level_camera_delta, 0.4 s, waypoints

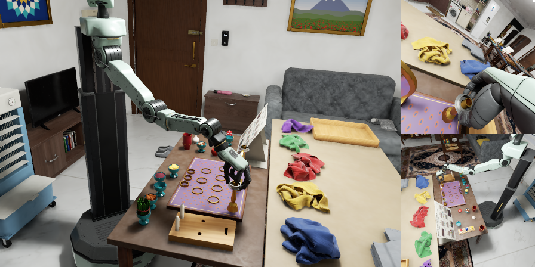R 184 706 1151, 1 100 1, 86 -1 -50, 44, tips 19 23 149, 31 85 150, 8 87 150, -14 52 67. Base. Camera 1642, 2 39 92, 100 -5 0

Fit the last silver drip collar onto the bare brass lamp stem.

R499480500500500500515t500490500i500511500m500509500r500498505 B500500500
